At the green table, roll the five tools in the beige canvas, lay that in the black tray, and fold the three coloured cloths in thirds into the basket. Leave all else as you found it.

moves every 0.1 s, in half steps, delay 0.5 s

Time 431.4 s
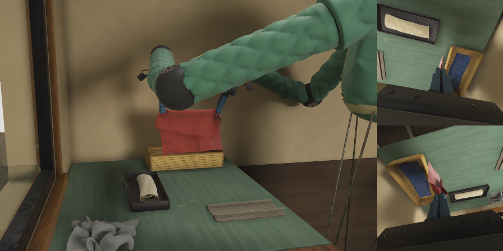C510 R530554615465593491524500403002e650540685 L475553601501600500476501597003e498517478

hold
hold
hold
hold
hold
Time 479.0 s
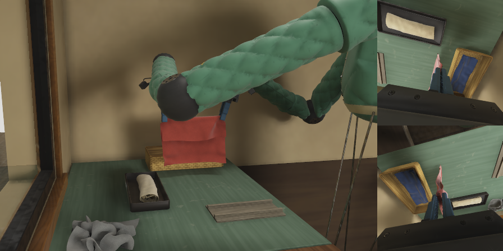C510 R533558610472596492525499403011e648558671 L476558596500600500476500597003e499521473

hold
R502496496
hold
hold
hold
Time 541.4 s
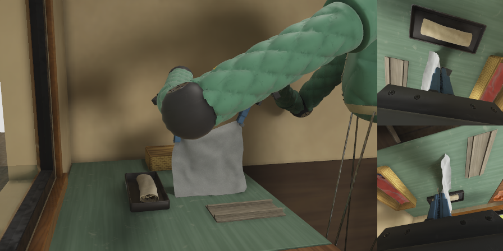C510 R546557570460591490524500403002e634551672 L491571555494600498475500597003e506525431

R495508524 L495506520
R495516528502500496500 L495514522
R495530532502500494500 L495524526
R496540534502500492500 L493534528502500500500
R494546536502500492500 L495540528
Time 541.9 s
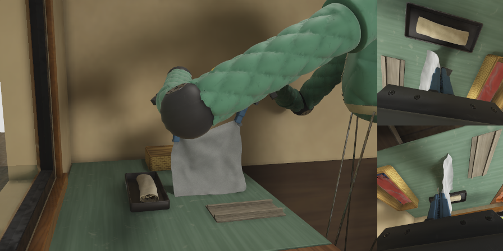C510 R545557575462592491524500403002e636549675 L490572560495600498475500597003e505526436

R494550538502500494500 L495542528
R492554542502500494500 L495542530
R492558544504500492500 L493544532
R492562546504500490500 L494546536
R490568550504500490500 L492548536
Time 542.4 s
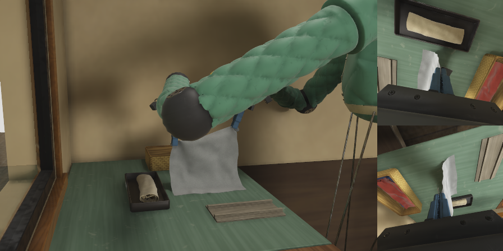C510 R543566584467594492524500403002e642547678 L488579567495600499475500597003e505529443

R490568548502502492500 L494546534
R490564546502500492500 L493546532
R490562544504500492500 L495544530
R492558542504500492500 L495540526
R492556540502500492500 L495538526
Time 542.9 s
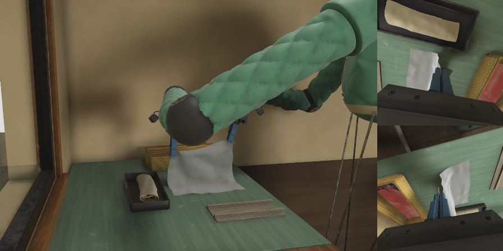C510 R540583596475597494525500403002e649546681 L486592577495600499475500597003e507534452

R492554538502500492500 L495538524
R492554538504500494500 L495538524
R494552536504500494500 L495536522
R494550536502500494500 L495536520
R493544532502500494500 L497530518
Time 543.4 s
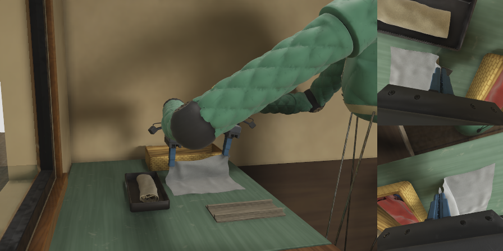C510 R537599608482598495524500403002e652547681 L484604585495600499475500597003e509539461

R497526520 L498516510
L500504500500500502500
L500500496
hold
hold
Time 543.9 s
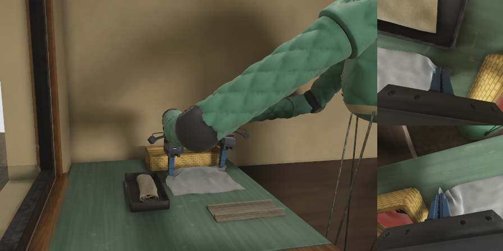C510 R535614618488599497525500403002e652548680 L483614591495600499476500597003e511542469

L500498498500500500500
hold
hold
hold
R502496498500500500514 L500498496500500502515
R502496498500500500511 L500500496500500502512
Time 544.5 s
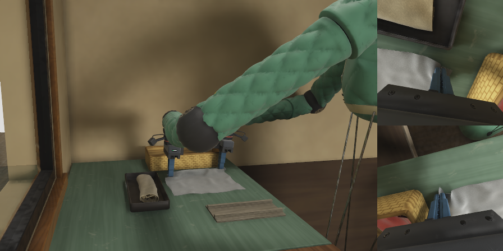C510 R535615619488599497524500403002e652548680 L483615592495600499476500597003e511542470

hold
R500496498
hold
hold
R502496496502500500509 L500496498500500500509
hold
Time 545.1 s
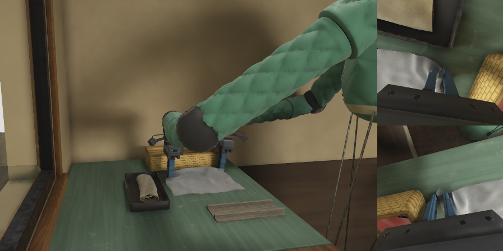C510 R535615619488599497524500403013e652548680 L483615592495600499476500597015e511542469

R500496498
hold
R500494498500500500503 L502494498500500500503
R502480496 L502478496
R502464496500502498503 L502460496500500500503
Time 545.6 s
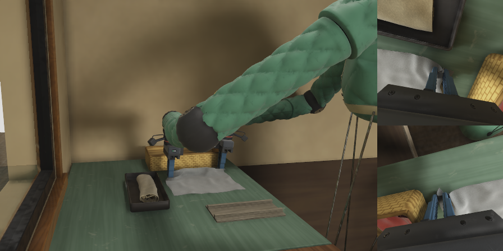C510 R535615619489599497525500403022e652548680 L483615592494600499476500597024e511542470

R502452496 L500448494500500498500
R504450492502500498514 L502448492502500496513
R509462472502500496500 L503464476502500496500
R512478447502500494512 L506482456502500496511
R517488425502500492500 L507492440502500494500
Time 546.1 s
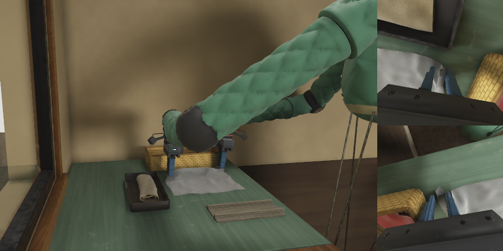C510 R535612619489599497524500403028e651547681 L483611592494600499476500597030e511541469

R520490409502500492500 L507496432
R520498413502500494500 L507502440
R518506421502500496500 L508506450
R517516429502500496500 L506514460
R515520435 L504520466
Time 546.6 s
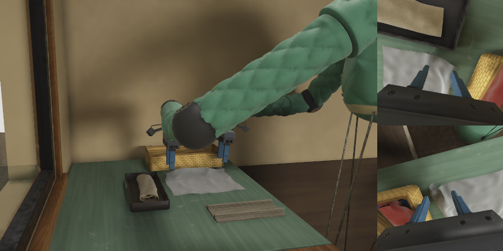C510 R537604610493600498524500403054e647548679 L484604584498600500476500597054e509539460

R512524447500500496500 L505524472
R510524461 L505524480
R505522478500500498500 L505524488
R504524490500500498500 L504524494
R502524496e490502494 L502524496
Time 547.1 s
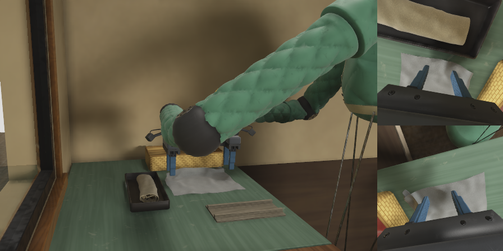C510 R541606590497600500524501403054e640556670 L485607571499600500476500597054e511540448

R504524498502500498500e490502494 L502522498
R502514500 L502514498
hold
hold
hold
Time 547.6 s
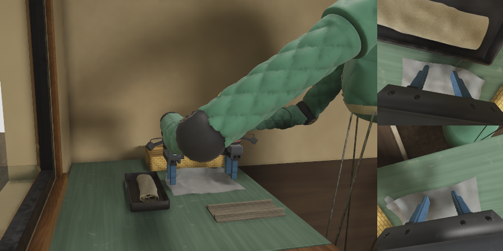C510 R543613584500600500524500403054e639560666 L485614568499600500476500597054e513542446

hold
R502498498
R500498496 L500498498
hold
R500498498
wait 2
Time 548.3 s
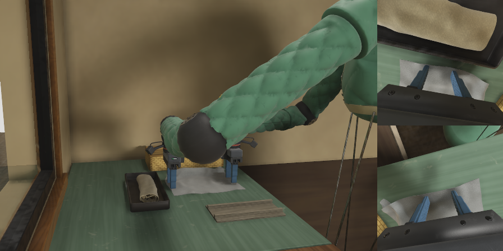C510 R543615584500600501524501403054e638560666 L486616568499600500476500597054e513543446

R502498500
R502504502498500500500 L504502502500502498500
R502508504498498500500 L506506504
R502508504 L506508504500500498500
R502504500 L504510500
R502506500
L504508500
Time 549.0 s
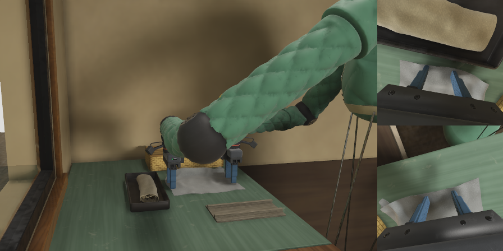C510 R542616584500600500524500403054e638560665 L485616568500600500476500597054e513543446

R502504500
hold
hold
R502504500500500500496 L504506498500500500496
hold
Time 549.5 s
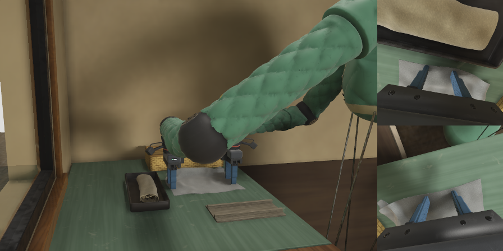C510 R542617584500600500525500403054e639560665 L486617569500600500476500597054e513543447

R502504500500500500496 L504506500500500498496
R502504500500500500496 L502506500500500498496
hold
R502504500500500500497
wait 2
R502504498500500500496 L504506498500500500496
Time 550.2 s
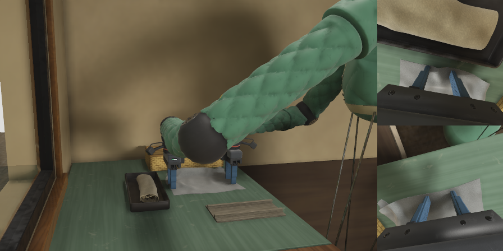C510 R542617585500600500524500403047e639560665 L486617569500600500476500597046e513543447

hold
R504504498500500500497 L502508496500500500496
hold
L502506496500500500497
R502504500
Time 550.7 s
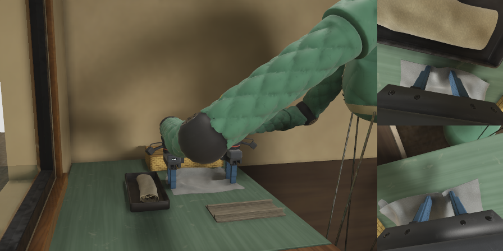C510 R542617585500600500524500403040e638560665 L486617569500600500477500597042e513543447

R502504500500500500496 L502506498500500500496
hold
R504506498500500500496 L502508498500498500497
hold
R504504500500500500496 L504506498500500500496
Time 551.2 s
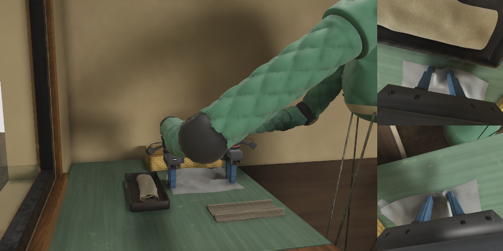C510 R542617585500600500524500403037e638560665 L486617569500600500477500597036e513543447

hold
R502504500500500500496 L502508498500500500496
hold
R502506498500500500496 L502506498500500500496
hold
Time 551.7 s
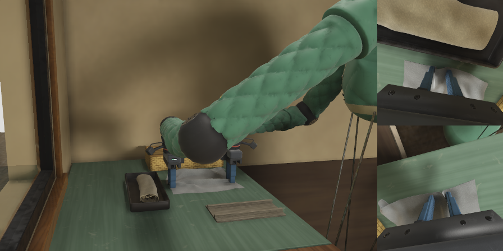C510 R542617585500600500524500403026e639560665 L486617569500600500476500597026e513543447

R502504498500500500496 L502506498500500498496
L502508498
R504504500500500500497 L504508498500498500497
hold
R502506500500500500497 L504506498500500500496
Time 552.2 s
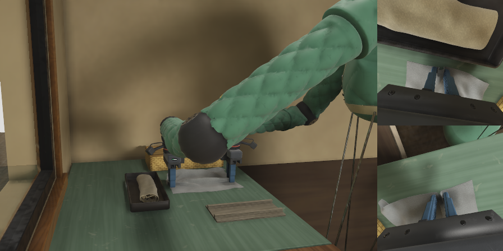C510 R542617585500600500524500403018e639560665 L486617569500600500477500597018e513543447

hold
R502504498500500500497
L502508498
R502504500500500500497 L502508498500500500497
hold
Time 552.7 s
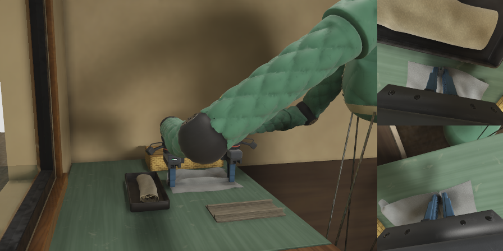C510 R542617585500600500524500403009e639560666 L486617569500600500476500597012e513543447

L502506498500500500497
R502506498500500500505
hold
R504504500 L502508498
hold
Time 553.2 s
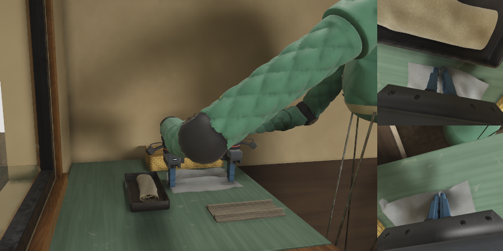C510 R542617585500600500524500403003e639560665 L486617569500600500477500597012e513543447

hold
L504506498
R502502498 L504504498
R502498498 L502502498
R502496500 L502498498
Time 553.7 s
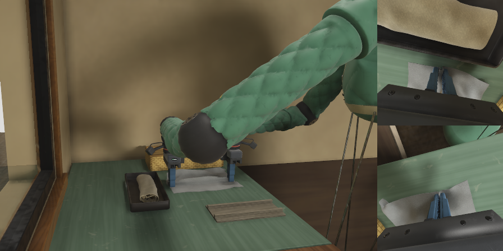C510 R542617585500600500524500403003e639560666 L486617569500600500477500597011e513543447

R502492500 L504494498
R502488500 L504490500
hold
R502494498
hold
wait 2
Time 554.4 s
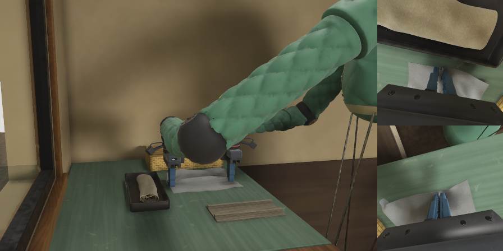C510 R542616585500600500524500403003e639560666 L486616569500600500477500597011e513543447

Re505514486
Re517532469
Re522542459
R502498500e524544457
Re522542453
